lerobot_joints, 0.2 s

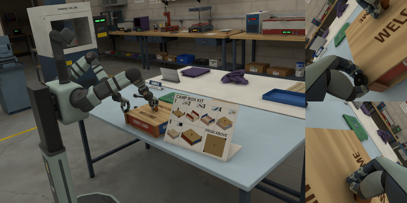R joints 118 30 46 100 33 11 -38, 580 -140 905, 2 2 -100, 96 26 3, 0, tips 10 36 101, 20 39 105, 3 42 104, -9 35 50. L joints 126 -9 58 114 67 9 41, 434 -7 907, -1 1 -100, -98 -20 1, 21, tips 13 -21 104, 20 -55 106, 4 -55 105, -8 -34 48. Torso joints 706. Base. Camera -476 -1592 1613, 55 76 -34, 78 -61 -10
{"right_j1.pos": 117.8, "right_j2.pos": 29.9, "right_j3.pos": 46.2, "right_j4.pos": 99.5, "right_j5.pos": 33.3, "right_j6.pos": 11.3, "right_j7.pos": -37.7, "right_grip.pos": 0, "right_thumb_x.pos": 10.2, "right_thumb_y.pos": 35.9, "right_thumb_z.pos": 100.6, "right_index_x.pos": 20.0, "right_index_y.pos": 39.1, "right_index_z.pos": 104.6, "right_middle_x.pos": 3.3, "right_middle_y.pos": 41.8, "right_middle_z.pos": 104.3, "right_ring_x.pos": -8.6, "right_ring_y.pos": 34.8, "right_ring_z.pos": 50.4, "left_j1.pos": 125.6, "left_j2.pos": -9.3, "left_j3.pos": 58.3, "left_j4.pos": 114.4, "left_j5.pos": 67.0, "left_j6.pos": 9.4, "left_j7.pos": 40.8, "left_grip.pos": 26, "left_thumb_x.pos": 12.8, "left_thumb_y.pos": -21.4, "left_thumb_z.pos": 104.1, "left_index_x.pos": 20.5, "left_index_y.pos": -55.3, "left_index_z.pos": 105.6, "left_middle_x.pos": 4.2, "left_middle_y.pos": -55.0, "left_middle_z.pos": 104.7, "left_ring_x.pos": -8.2, "left_ring_y.pos": -34.4, "left_ring_z.pos": 47.9, "t1.pos": 705.8, "forward.pos": 0.0, "left.pos": 0.0, "turn_left.pos": 0.0}

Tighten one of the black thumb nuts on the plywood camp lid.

{"right_j1.pos": 117.3, "right_j2.pos": 29.8, "right_j3.pos": 46.0, "right_j4.pos": 99.3, "right_j5.pos": 33.1, "right_j6.pos": 11.3, "right_j7.pos": -37.8, "right_grip.pos": 0, "right_thumb_x.pos": 9.3, "right_thumb_y.pos": 35.7, "right_thumb_z.pos": 101.1, "right_index_x.pos": 19.9, "right_index_y.pos": 38.9, "right_index_z.pos": 104.7, "right_middle_x.pos": 3.0, "right_middle_y.pos": 45.2, "right_middle_z.pos": 106.2, "right_ring_x.pos": -8.6, "right_ring_y.pos": 34.6, "right_ring_z.pos": 50.1, "left_j1.pos": 125.3, "left_j2.pos": 0.4, "left_j3.pos": 56.4, "left_j4.pos": 119.9, "left_j5.pos": 55.3, "left_j6.pos": 19.0, "left_j7.pos": 16.4, "left_grip.pos": 8, "left_thumb_x.pos": 14.8, "left_thumb_y.pos": -45.3, "left_thumb_z.pos": 95.7, "left_index_x.pos": 18.1, "left_index_y.pos": -41.0, "left_index_z.pos": 101.1, "left_middle_x.pos": 4.3, "left_middle_y.pos": -43.9, "left_middle_z.pos": 100.2, "left_ring_x.pos": -8.1, "left_ring_y.pos": -34.8, "left_ring_z.pos": 47.1, "t1.pos": 705.1, "forward.pos": 0.1, "left.pos": -0.1, "turn_left.pos": 0.0}
